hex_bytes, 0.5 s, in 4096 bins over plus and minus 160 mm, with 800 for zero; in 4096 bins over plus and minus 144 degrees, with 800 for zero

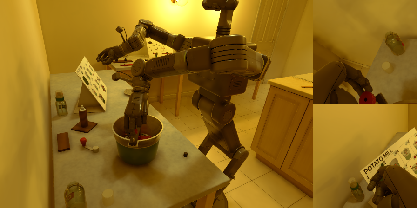R -286 251 996, -57 64 -51, -66 0 75, 27, tips 16 17 106, 16 76 107, 6 44 74, -10 40 66, -22 39 60. L -66 386 585, 2 100 -1, 16 0 99, 21, tips 16 -28 124, 24 -63 125, 6 -65 125, -10 -43 56, -22 -42 51. Base. Camera 584, 2 43 90, 100 -5 0

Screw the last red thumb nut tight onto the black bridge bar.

800800800800800800B668008008008008008008008008008008008008008008007F37FB877805802800F13800800800800800800800800800800800800800800800800800800
